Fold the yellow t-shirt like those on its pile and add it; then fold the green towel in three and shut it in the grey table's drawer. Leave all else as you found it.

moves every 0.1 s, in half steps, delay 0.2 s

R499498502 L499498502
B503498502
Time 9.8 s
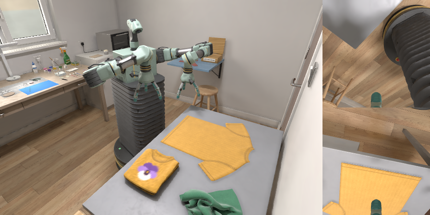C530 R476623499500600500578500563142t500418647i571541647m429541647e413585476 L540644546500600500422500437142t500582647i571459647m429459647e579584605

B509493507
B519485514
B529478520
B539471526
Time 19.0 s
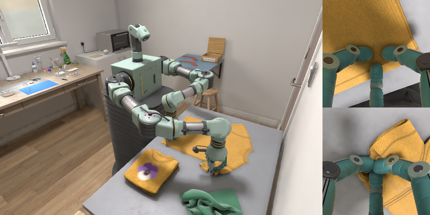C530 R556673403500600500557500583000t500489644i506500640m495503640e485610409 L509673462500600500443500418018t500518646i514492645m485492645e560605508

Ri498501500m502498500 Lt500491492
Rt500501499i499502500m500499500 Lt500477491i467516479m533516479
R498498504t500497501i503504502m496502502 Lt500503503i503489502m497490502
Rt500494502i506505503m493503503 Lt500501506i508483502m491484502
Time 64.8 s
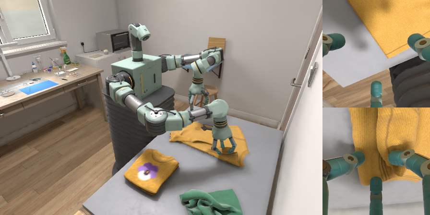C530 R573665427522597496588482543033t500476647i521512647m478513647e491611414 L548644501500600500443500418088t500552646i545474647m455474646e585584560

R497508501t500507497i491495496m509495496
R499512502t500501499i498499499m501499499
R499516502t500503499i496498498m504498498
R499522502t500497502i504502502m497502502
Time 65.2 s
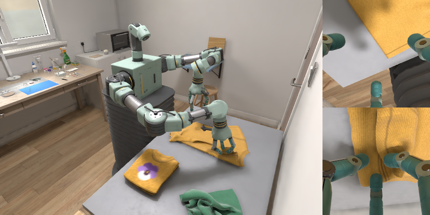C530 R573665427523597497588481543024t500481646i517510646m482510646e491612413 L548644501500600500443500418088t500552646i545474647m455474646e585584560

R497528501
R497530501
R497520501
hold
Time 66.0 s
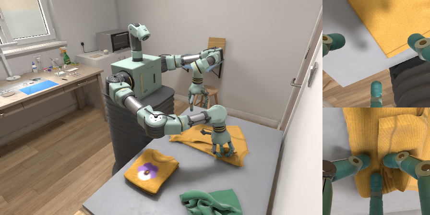C530 R573671427523597496588481543022t500482646i517510646m483510646e491616414 L548643501500600500443500418088t500552646i545474647m455474646e585584560

R501504503t500493502
R503504503497500501500t500490502i507504501m496502500
R503504503t500489503i507504501
R505504504497500503500t500487503i508504501m496502501
R503504503t500487503i507504501
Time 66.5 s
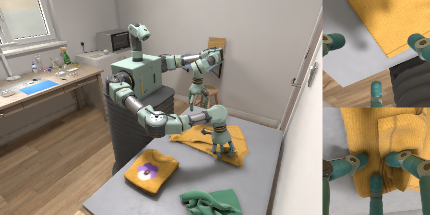C530 R574671428523597496588481543029t500479645i520512646m480512646e491616414 L548644501500600500443500418088t500552646i545474647m455474646e585584560

R503504503t500485502i508505500m496503500
R501506503497500501500t500486502i507504500m496502500
R501506503t500485502i507504500m496502500
R501506503497500501500t500486502i506503500m496502500
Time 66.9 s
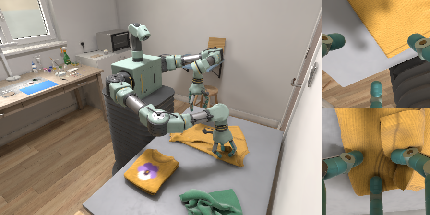C530 R575671428522598495589483543042t500471646i527516647m476514647e493615416 L548644501500600500443500418088t500552646i545474647m455474646e585584560

R501506503t500485501i507504500m495503500
R501506503t500486501i505503500
R502506501499500502500t500485501i505504500m496503500
R502506501
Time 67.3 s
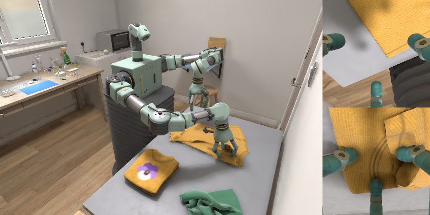C530 R576671429521598493589484544057t500463646i534519646m471517647e495614417 L548644501500600500443500418088t500552646i545474647m455474646e585584560

R501506503t500492501i502501500m502499499
R499506502t500505500i493496499m509495498
Rt500514498i483490496m517490495
Rt500522495i475486491m523486490
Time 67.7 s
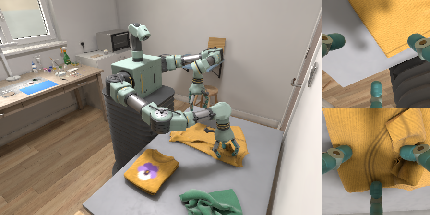C530 R577671429520598493589485544064t500457646i536521646m470518646e496614418 L548644501500600500443500418088t500552646i545474647m455474646e585584560

Ri481489494m517490493
Rt500508499i492495498m507496498
Rt500501502i501501503m498501504
hold
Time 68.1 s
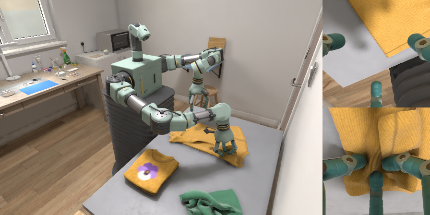C530 R577672429520598493589485544015t500478642i513508640m492505638e496614418 L549644501500600500443500418088t500552646i545474647m455474646e585584560

Ri503502503
Rt500499501i503501502m498501502
Rt500498502i503502502m497501502
Ri504502502m497502502
Rt500497502m497502502
Ri503501502
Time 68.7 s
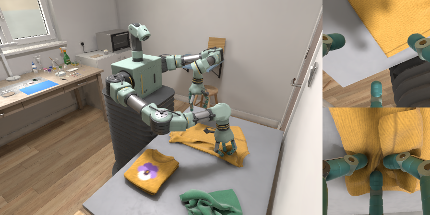C530 R577672429520598493589485544020t500478644i516510643m488507643e496614418 L548643501500600500443500418088t500552646i545474647m455474646e585584560

hold
R499500502i503501501m498501501
R507500505497500501500t500485505i513507504m487507505
R516500509t500462506i533519505m465520506
R522500514497502503500t500448501i545526501m452528500
R522506514497502503500t500453497i541524496m461523496
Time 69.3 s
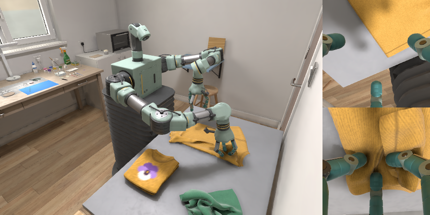C530 R577671430520598493589485544031t500476646i521512646m482510647e496614419 L548644501500600500443500418088t500552646i545474647m455474646e585584560

R521510511t500460493i532518492
R522510509t500469490i521512491
R524506510t500478491i513508494
R523500512i497499501
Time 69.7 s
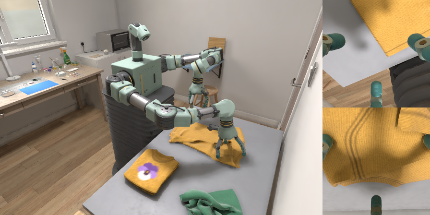C530 R581670432518598490589488544126t500432649i563536648m437536649e502612424 L548643501500600500443500418088t500552646i545474647m455474646e585584560

R515496511t500498499i491495504
Rt500505502
Rt500509504i495497502
Rt500514507i494496503m504498501
